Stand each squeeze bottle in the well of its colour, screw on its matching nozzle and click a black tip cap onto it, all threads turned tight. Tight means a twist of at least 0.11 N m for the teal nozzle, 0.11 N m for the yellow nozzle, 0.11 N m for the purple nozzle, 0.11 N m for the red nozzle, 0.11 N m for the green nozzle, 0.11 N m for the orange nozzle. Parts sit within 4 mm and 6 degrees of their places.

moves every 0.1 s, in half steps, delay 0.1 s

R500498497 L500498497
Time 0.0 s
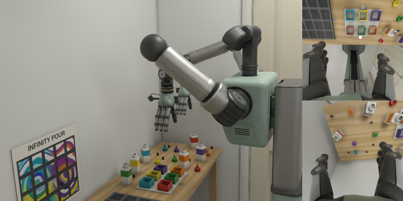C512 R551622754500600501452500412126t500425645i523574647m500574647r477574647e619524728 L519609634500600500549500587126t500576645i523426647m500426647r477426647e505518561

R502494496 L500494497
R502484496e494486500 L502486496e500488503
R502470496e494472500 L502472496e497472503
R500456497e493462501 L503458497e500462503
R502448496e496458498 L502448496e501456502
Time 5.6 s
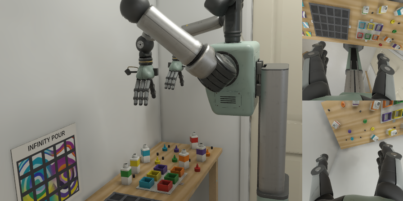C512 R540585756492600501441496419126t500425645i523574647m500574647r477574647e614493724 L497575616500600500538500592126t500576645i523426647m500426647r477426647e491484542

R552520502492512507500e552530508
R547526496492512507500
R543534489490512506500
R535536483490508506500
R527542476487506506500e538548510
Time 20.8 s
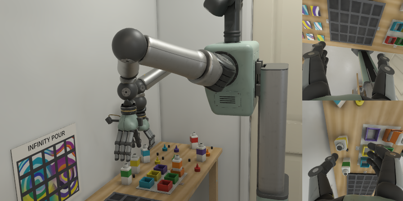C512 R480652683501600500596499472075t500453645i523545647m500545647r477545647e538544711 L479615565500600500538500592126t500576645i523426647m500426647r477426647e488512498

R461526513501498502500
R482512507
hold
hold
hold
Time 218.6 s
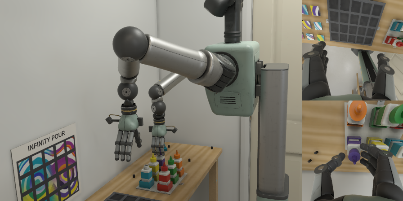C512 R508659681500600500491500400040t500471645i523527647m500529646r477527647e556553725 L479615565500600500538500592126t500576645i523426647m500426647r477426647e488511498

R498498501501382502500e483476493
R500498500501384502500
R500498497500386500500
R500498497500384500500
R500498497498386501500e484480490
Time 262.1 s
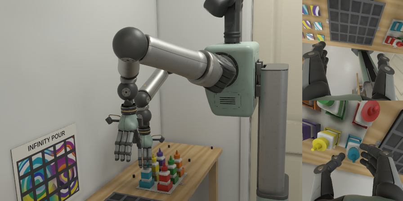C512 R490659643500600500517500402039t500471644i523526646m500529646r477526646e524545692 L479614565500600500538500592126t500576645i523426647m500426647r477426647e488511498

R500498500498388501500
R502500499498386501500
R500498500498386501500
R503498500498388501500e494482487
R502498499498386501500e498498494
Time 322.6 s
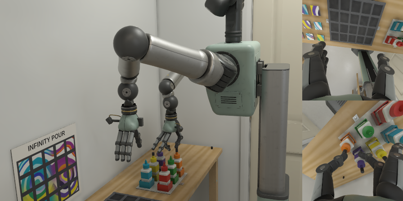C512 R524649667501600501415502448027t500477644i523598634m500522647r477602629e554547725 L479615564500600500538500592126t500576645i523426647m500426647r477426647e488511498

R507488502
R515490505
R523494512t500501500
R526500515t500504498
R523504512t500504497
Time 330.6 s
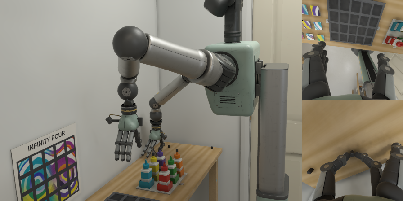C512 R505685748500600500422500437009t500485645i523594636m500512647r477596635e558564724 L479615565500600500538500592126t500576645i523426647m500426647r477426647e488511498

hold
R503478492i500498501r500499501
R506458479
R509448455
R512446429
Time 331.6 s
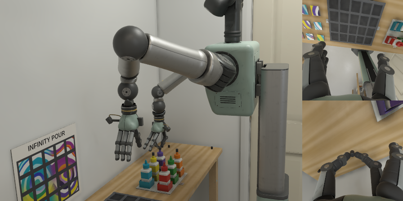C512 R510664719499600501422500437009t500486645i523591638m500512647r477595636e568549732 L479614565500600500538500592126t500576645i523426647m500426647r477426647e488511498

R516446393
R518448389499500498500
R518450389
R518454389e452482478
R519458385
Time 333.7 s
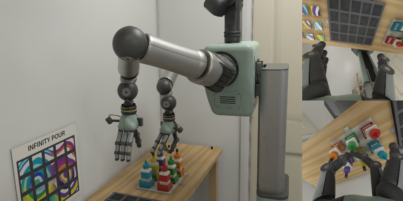C512 R520646651500600500422500437009t500486645i523591638m500512647r477595636e540543714 L479615565500600500538500592126t500576645i523426647m500426647r477426647e488511498

hold
hold
R504504502
R504508502
R503510503
R501510502
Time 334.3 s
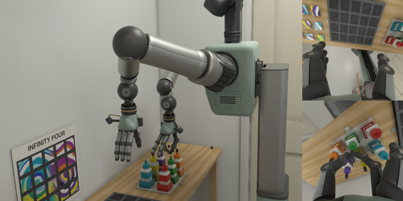C512 R520648652500600500422500437009t500486645i523591638m500512647r477595636e540544714 L479615565500600500538500592126t500576645i523426647m500426647r477426647e488511498

R503510500
R503508500500500500500
R503508500
R503510500
R503510500
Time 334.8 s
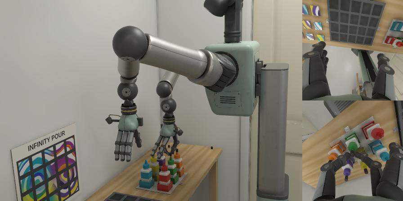C512 R520651652500600500422500437009t500486645i523591638m500512647r477595636e540546714 L479615565500600500538500592126t500576645i523426647m500426647r477426647e488511498

R503508500
hold
hold
hold
R501500502500502500500t500502499m500497499
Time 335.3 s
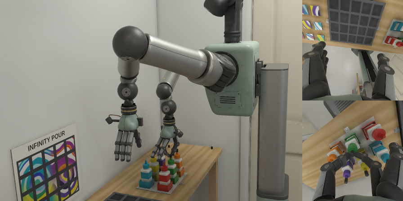C512 R520652652500600500422500437009t500486645i523591638m500512647r477595636e540547713 L479615565500600500538500592126t500576645i523426647m500426647r477426647e488511498

Rt500500499m500499500
Rt500499500m500501500
R503498500t500499500m500501500
R503498500500498500500t500499500m500501500
R503496500t500498500m500502500
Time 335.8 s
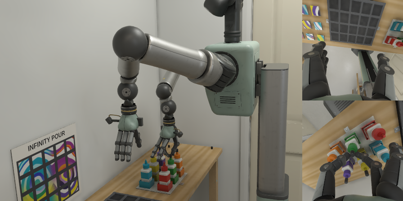C512 R520652652500600500422500438011t500485645i523591638m500514647r477595636e540547713 L479615565500600500538500592126t500576645i523426647m500426647r477426647e488511498

R503490500t500495500i500501500m500505500
R503482500t500492500i500506496m500508500r500504497
R503478500i500508494r500505495
R502480499i500508494r500505496
R492484491t500498500i500506495
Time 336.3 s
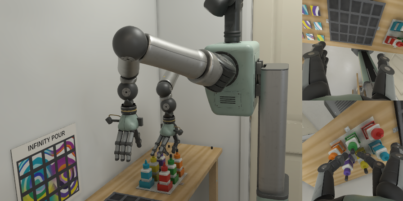C512 R520649652500600500422500437025t500478645i523597634m500521647r477597634e540545714 L479615565500600500538500592126t500576645i523426647m500426647r477426647e488511498

R481490484i500504496r500504497
R479498481r500504496
R483504483
R492502491r500503497
hold
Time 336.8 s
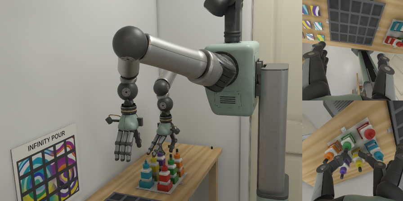C512 R515648648500600500422500437028t500477645i523602629m500522647r477599632e536545710 L479615565500600500538500592126t500576645i523426647m500426647r477426647e488511498

Ri500501500
hold
R503500500
hold
Rr500504496
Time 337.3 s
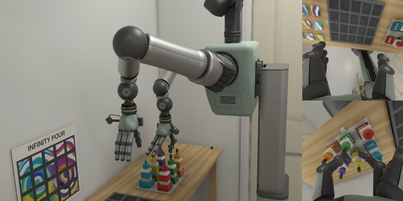C512 R515648648500600500422500437028t500477645i523603629m500522647r477599632e537545710 L479615565500600500538500592126t500576645i523426647m500426647r477426647e488511498

hold
hold
R504502499
R503506497
R503508497
R503510500
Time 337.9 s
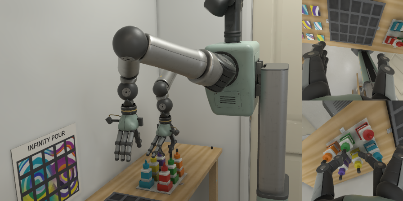C512 R515649647500600500422500437028t500477645i523603629m500522647r477599632e536546709 L479615565500600500538500592126t500576645i523426647m500426647r477426647e488511498

R503510500
R504512502
R504514502
R503518500t500498501
R503520500t500497502
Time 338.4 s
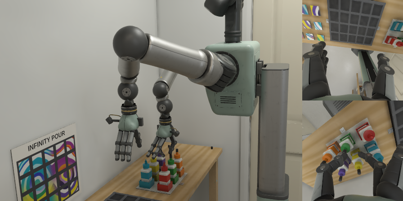C512 R516650647501600501422501437026t500478643i523603629m500522647r477599632e536546709 L479614565500600500538500592126t500576645i523426647m500426647r477426647e488511498

R503522500
Rt500496503
hold
Rt500495504
R503522500
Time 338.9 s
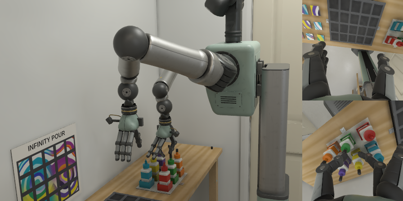C512 R516650647502600502422502437026t500478643i523603629m500522647r477599632e535547708 L479615564500600500538500592126t500576645i523426647m500426647r477426647e488511498

R503520500t500494504
R503512500e505502506
R503502500t500493504
R504494502
R507488505
R515490511
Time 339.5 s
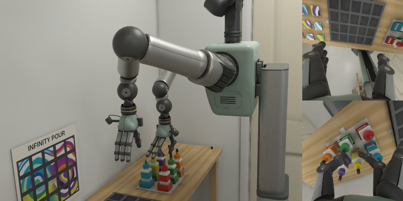C512 R515649647501600501422501437031t500473647i523603629m500522647r477599632e536545709 L479615565500600500538500592126t500576645i523426647m500426647r477426647e488511498

R523494514t500502499
R524500519t500504498
R522504516
R512514511t500503498
R505524503
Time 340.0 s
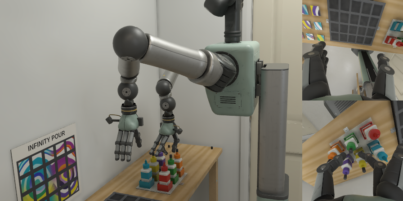C512 R520648651500600500422500437029t500475646i523603629m500522647r477599632e540545713 L479614565500600500538500592126t500576645i523426647m500426647r477426647e488511498

R503522500
R503512500
hold
R503500500
hold
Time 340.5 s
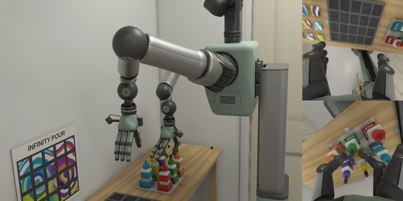C512 R520652651500600500422500437027t500477645i523603629m500522647r477599632e540548713 L479614565500600500538500592126t500576645i523426647m500426647r477426647e488511498

hold
R503500500500502500500t500503500m500495499r500503497
Rt500507500m500494499
Rt500510500
R503498500500498500500t500505500m500495500
Rt500505500m500496500
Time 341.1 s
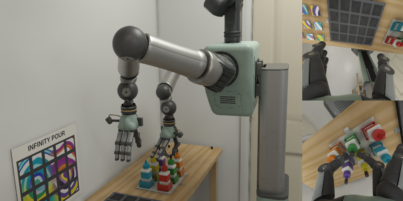C512 R520653651500600500422500438016t500483645i523603629m500517646r477599633e540548713 L479615565500600500538500592126t500576645i523426647m500426647r477426647e488511498

Rt500503500m500496500
Rt500502499m500498499
R503496500t500505498i500498502m500493497r500502498
Rt500508497i500494505m500489495r500499501
R501496502i500493506m500490496r500495504
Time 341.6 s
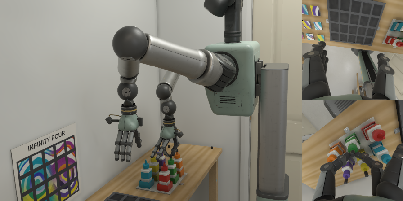C512 R520652651500600500422500437009t500486644i523602630m500513646r477598633e540548713 L479615565500600500538500592126t500576645i523426647m500426647r477426647e488511498

R501496502i500493506m500491497r500494504
Ri500494505r500494504
Ri500494505m500490497r500495504
Ri500494504m500489496r500493504
Rr500493504
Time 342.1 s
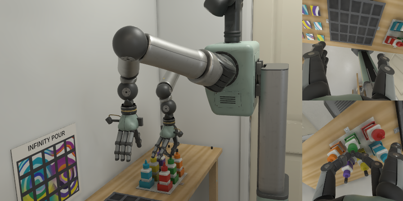C512 R520652651500600500422500437008t500487644i523592638m500513646r477591639e540547713 L479615565500600500538500592126t500576645i523426647m500426647r477426647e488511498

Rt500507497i500497502r500496502
Rt500506498i500498501m500492497r500498501
R503502500t500502499i500500501m500497499r500501499
R503504500t500499500i500501499m500501500r500502499
R503504500
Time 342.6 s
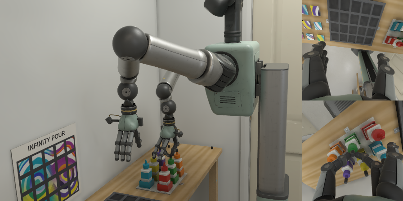C512 R520652651500600500422500437009t500486645i523590640m500513646r477585642e540548713 L479615565500600500538500592126t500576645i523426647m500426647r477426647e488511498

Rt500499500m500501500r500502499
Rt500499500m500501500
R503498500t500497500i500502498m500503500
R503494500t500491500i500511492m500507500r500505497
R503488500t500490500i500510493m500509500r500510493
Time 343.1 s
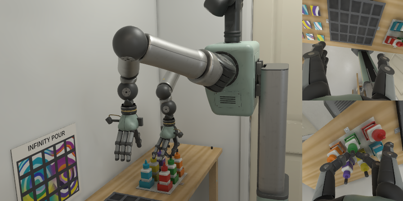C512 R520652651500600500422500437016t500483645i523585643m500517646r477588640e540548713 L479615565500600500538500592126t500576645i523426647m500426647r477426647e488511498

R503472503i500517487r500512491
R502456514501500502500i500513490r500510492e508466509
R504458544r500507494e531464529
R507470576501500502500e557470551
R507488603501500502500t500499500i500504496r500503498e577482561
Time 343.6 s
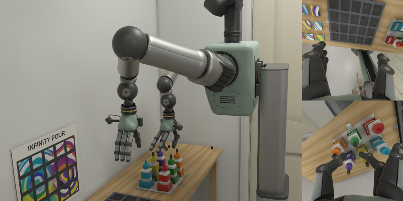C512 R520644660500600501422500437031t500475645i523599632m500524646r477601630e547540720 L479615564500600500538500592126t500576645i523426647m500426647r477426647e488511498

R506500619503500503500i500503497e589490560
R507512627503500503500i500503497e591496553
R508516623504500502500e585500543
R507520621505500503500e580502534
R506524619507500505500e572508528
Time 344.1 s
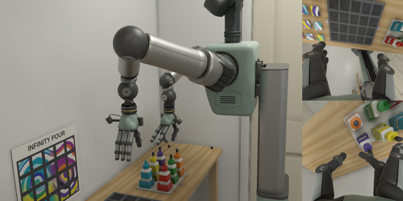C512 R522647693497600503422500437031t500474645i523599632m500524646r477603629e571539734 L479614565500600500538500592126t500576645i523426647m500426647r477426647e488511498

R507526621507500505500e567510522
R506528617504500505500e556506512
R509532620504500505500i500504496
R506532619507500505500
R506532617505500503500e530524504
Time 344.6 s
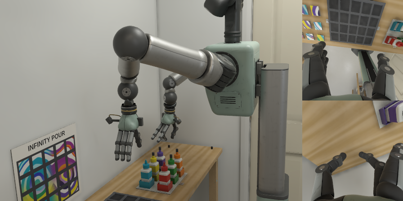C512 R523655726494599508422500437032t500474645i523600632m500524646r477603629e586542738 L479614565500600500538500592126t500576645i523426647m500426647r477426647e488511498

R507534615505500503500
R506538614505500503500
R506538614504500505500
R505540615504500505500
R505542610504500505500
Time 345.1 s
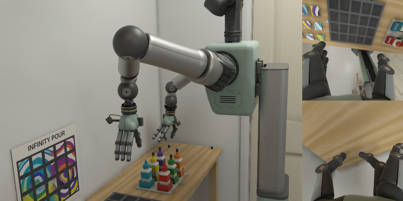C512 R524666759491599511422500438032t500474645i523600632m500524646r477603629e588548738 L479614565500600500538500592126t500576645i523426647m500426647r477426647e488511498

R506540598505500503500e462526490
R507538587
R503530564503500503500
R504522541
R503510521
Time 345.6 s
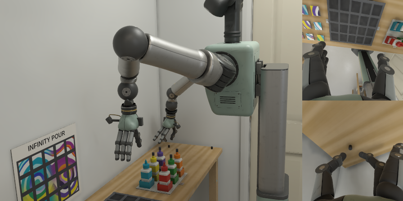C512 R525676780489599513422500437032t500474645i523600632m500524646r477603629e579556735 L479614565500600500538500592126t500576645i523426647m500426647r477426647e488511498

hold
hold
hold
hold
hold
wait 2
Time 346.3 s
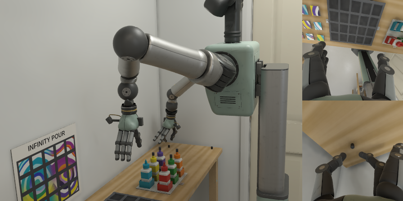C512 R525676781489599513422500437032t500474645i523600632m500524646r477603629e579557734 L479614565500600500538500592126t500576645i523426647m500426647r477426647e488511498

R500496494
hold
hold
hold
R502516496t500503500i500503497m500497500
R503532495t500505500m500496500
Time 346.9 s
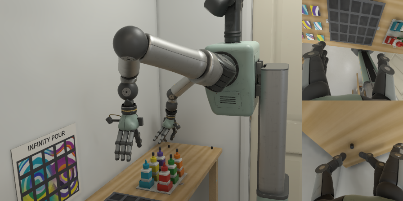C512 R525676781489598513422500438032t500474645i523600632m500524646r477603629e578558734 L479614565500600500538500592126t500576645i523426647m500426647r477426647e488511498

R503534495
R500524497t500505500m500496500
R502518496t500505500m500496500
R503514497t500505500m500496500
Rt500505500m500496500
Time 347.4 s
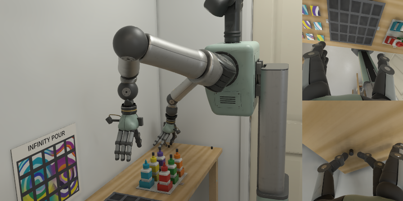C512 R525684780489599513422500438019t500481645i523599632m500518646r477603629e576563732 L479614565500600500538500592126t500576645i523426647m500426647r477426647e488511498

Rt500505500m500496500
Rt500505500m500496500
Rt500505500m500496500
Rt500505500m500496500
Rt500502499i500503497m500496498r500499501
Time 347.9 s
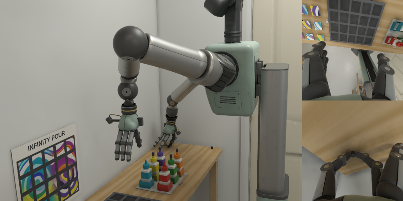C512 R525685780489598513422500437010t500487645i523599632m500514647r477603629e575564732 L479614565500600500538500592126t500576645i523426647m500426647r477426647e488511498

Ri500501500m500495498r500497503
Ri500499501r500495504
Rt500504498i500499501m500494498r500495504
Rt500504499i500498502
R502496496r500495503
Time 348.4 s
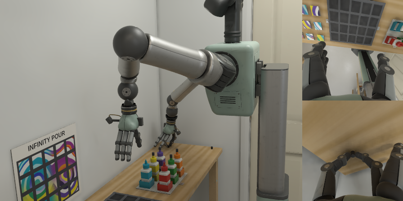C512 R525685780489599513422500437009t500487645i523598633m500513646r477597634e575564732 L479614565500600500538500592126t500576645i523426647m500426647r477426647e488511498

R499480490r500495504
R496464477
R489456451r500497502
R483458425e519460513
R477456403e512462511
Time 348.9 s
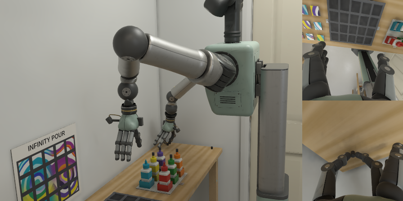C512 R522677770489598513422500437009t500487645i523597634m500513646r477591638e581556735 L479614565500600500538500592126t500576645i523426647m500426647r477426647e488511498

R475456392
R473456386
R472456389
R472458389e479484497
R473460386e465482493
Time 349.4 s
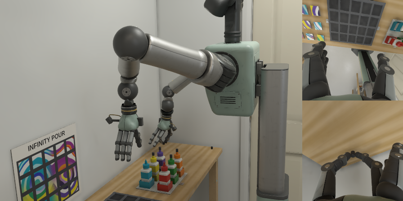C512 R515666741489598514422500438009t500487645i523597634m500513646r477591638e582549736 L479614565500600500538500592126t500576645i523426647m500426647r477426647e488511498

R473462383499500498500
R473462386
R473464386
R473466386
R473468383e427496471
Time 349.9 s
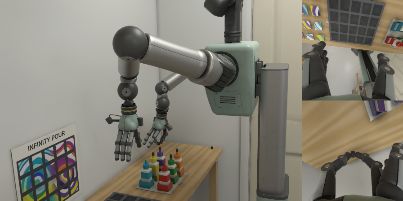C512 R507656710489598513422500438009t500487645i523597634m500513646r477591638e569547733 L479615565500600500538500592126t500576645i523426647m500426647r477426647e488511498

R473468383e420494463
R473470386e417492456
R474472385499500498500
R473474380
R472476382e410488427
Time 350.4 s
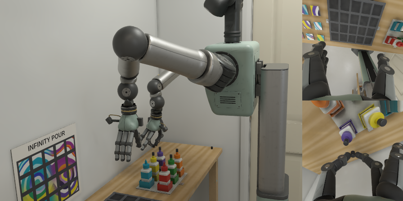C512 R499648678489599513422500437009t500487645i523597634m500513646r477591638e547546720 L479615565500600500538500592126t500576645i523426647m500426647r477426647e488511498

R473482383e409474417
R473484383e414472407
R475492392e427480410
R479498409e446494422
R486504432e463506439
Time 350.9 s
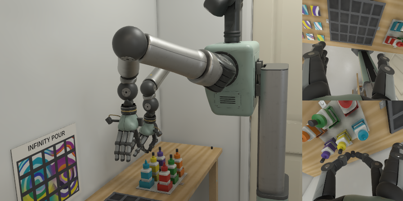C512 R491646648490599513422500438009t500487645i523597634m500513646r477591638e527540697 L479615564500600500538500592126t500576645i523426647m500426647r477426647e488511498

R492508454
R497506479
hold
hold
hold
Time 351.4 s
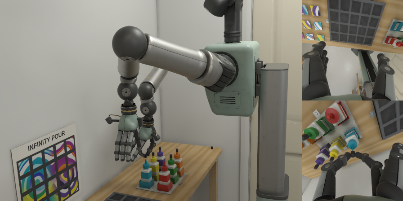C512 R490647642490599513422500437009t500487645i523597634m500513646r477591638e524542691 L479615565500600500538500592126t500576645i523426647m500426647r477426647e488511498

R503498500
hold
hold
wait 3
R503498503
R504500505
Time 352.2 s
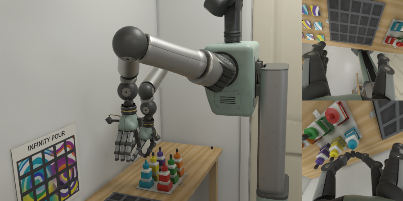C512 R490647642490599513422500437009t500487645i523597634m500513646r477591638e524542691 L479615565500600500538500592126t500576645i523426647m500426647r477426647e488511498

R504500505
hold
hold
R504502502
R504504502
R504508502
